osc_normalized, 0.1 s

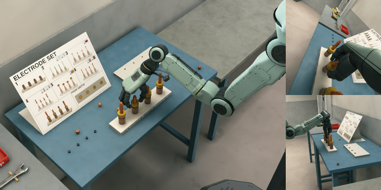R 597 161 91, 1 -1 -100, 43 90 0, 40, tips 19 26 148, 31 85 150, 8 86 150, -14 48 79. Base. Camera -164 1037 1402, 43 -52 -74, -77 -63 0

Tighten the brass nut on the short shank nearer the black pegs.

[0.000, -0.001, 0.002, 0.000, 0.002, 0.237, 0.46, 0.000, 0.013, 0.000, 0.000, -0.009, 0.000, 0.000, -0.009, 0.000, 0.000, 0.000, 0.000, 0.000, 0.000, 0.000]
